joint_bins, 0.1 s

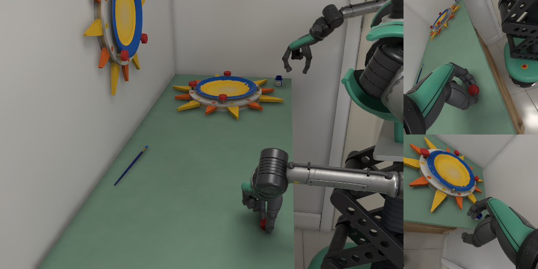R joints 69 105 -63 142 63 -56 53, 404 -323 103, 0 -1 -100, 100 -6 0, 43, tips 14 17 124, 24 76 125, 7 76 125, -10 40 66, -21 39 60. L joints 121 136 -116 121 108 -79 -78, 240 434 14, 0 0 -100, -46 89 0, 23, tips 16 -27 124, 24 -64 125, 7 -65 125, -10 -40 64, -21 -39 58. Torso joints 193. Base. Camera 18 1131 603, 42 -78 -46, -89 -46 -3

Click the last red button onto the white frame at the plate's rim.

128 128 128 128 128 128 128 115 128 128 128 128 128 128 128 128 128 128 128 128 128 128 128 128 128 128 128 128 128 128 18 128 128 128 128 128 128 128 128 128 128 128 127 128 128 127 128 128 128 128
